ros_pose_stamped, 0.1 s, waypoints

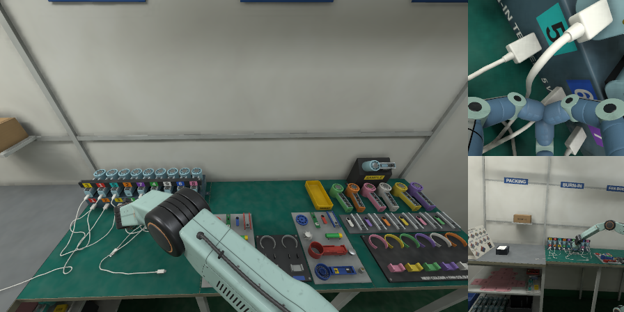R 699 237 31, 62 -29 -73, -1 -93 37, 0, tips 0 -10 132, 4 2 131, -9 4 132. Base. Camera 46 171 731, 71 -38 -59, -47 -88 0
pose: {position: {x: 0.6992, y: 0.2370, z: 0.0305}, orientation: {x: 0.927, y: 0.059, z: 0.326, w: 0.177}}
gripper: {position: 0.0003}
thumb: {thumb_x: 0.0000, thumb_y: -0.0100, thumb_z: 0.1324}
index: {index_x: 0.0044, index_y: 0.0022, index_z: 0.1305}
middle: {middle_x: -0.0089, middle_y: 0.0036, middle_z: 0.1323}
base: {forward: 0.0000, left: 0.0000, turn_left: 0.000}

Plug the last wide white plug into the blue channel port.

pose: {position: {x: 0.7099, y: 0.2303, z: 0.0286}, orientation: {x: 0.926, y: 0.057, z: 0.327, w: 0.178}}
gripper: {position: 0.0000}
thumb: {thumb_x: 0.0000, thumb_y: 0.0029, thumb_z: 0.1242}
index: {index_x: -0.0074, index_y: -0.0042, index_z: 0.1214}
middle: {middle_x: 0.0065, middle_y: -0.0038, middle_z: 0.1201}
base: {forward: 0.0002, left: 0.0004, turn_left: -0.001}
